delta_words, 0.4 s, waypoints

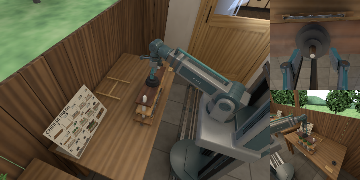R 124 705 817, 0 100 0, 36 0 93, 62. Base. Camera 1030, -1 73 68, 100 1 0

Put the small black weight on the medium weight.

R right 10 up 30 away 90 tipaway 0
